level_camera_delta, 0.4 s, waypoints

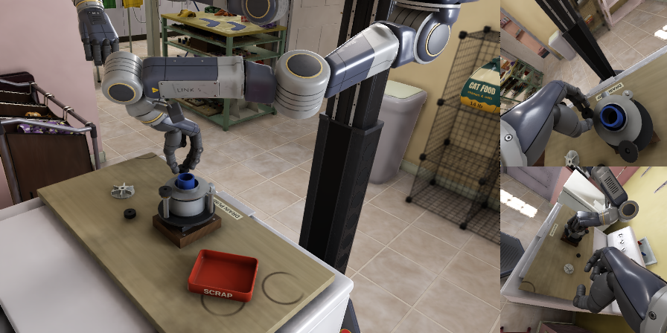R -312 294 928, 0 100 0, 53 0 -85, 16, tips 17 25 107, 17 68 108, 6 43 74, -10 40 66, -22 39 60. L -113 423 731, 0 100 0, -65 0 -76, 21, tips 15 -29 124, 24 -65 125, 6 -65 125, -10 -40 66, -21 -38 59. Base. Camera 567, 4 49 87, 100 -7 0

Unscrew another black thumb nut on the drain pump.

R501500499500500500500t500499500i500499500m500500500r500500500l500500500 L500500499500416500483t501492498i499504499m500503499r500499498l501499498 B500500500
